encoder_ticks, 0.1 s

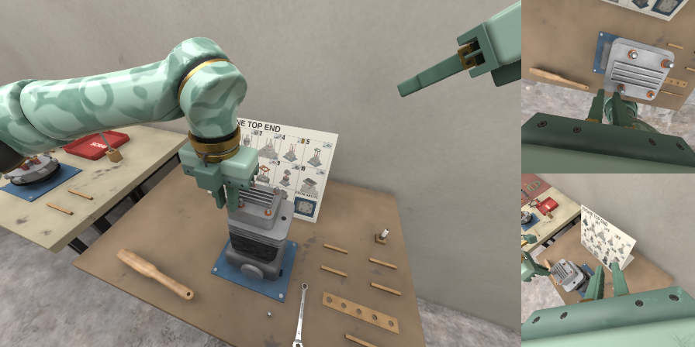R joints 129 67 -80 117 -104 88 -4, 493 -232 472, 59 40 -70, 57 -82 2, 15. L joints 108 25 -81 112 -122 122 27, 417 63 286, 0 0 -100, -33 -94 0, 15. Torso joints 264. Base. Head 0 41. Camera 181 0 566, 75 0 -66, 0 -100 0
3519,2810,1142,3385,860,3044,2002,15,3278,2328,1128,3318,662,3442,2350,15,264,0,0,2048,2049,2519

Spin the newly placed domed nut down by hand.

3516,2810,1140,3381,861,3041,1999,15,3282,2311,1114,3270,660,3434,2323,15,264,0,0,2049,2049,2519
